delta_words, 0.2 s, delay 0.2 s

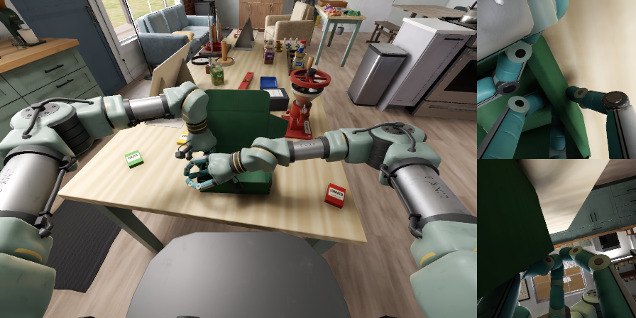R -146 428 326, -89 44 5, -36 -65 -67, 1, tips 0 0 140, 11 7 147, -11 7 147. L -111 470 407, 7 99 -10, -100 7 -1, 6, tips 0 22 144, 5 -1 144, -7 -1 143. Base. Head 0 47. Camera 1298, 0 73 68, 100 0 0

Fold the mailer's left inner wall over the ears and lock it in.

R right 2 down 24 near 3 tipnear 2 cw 1 open 16t500474511i499499500m500499500 L right 2 down 1 tipleft 2 close 6t500495498i490504495m510503496 B500500500
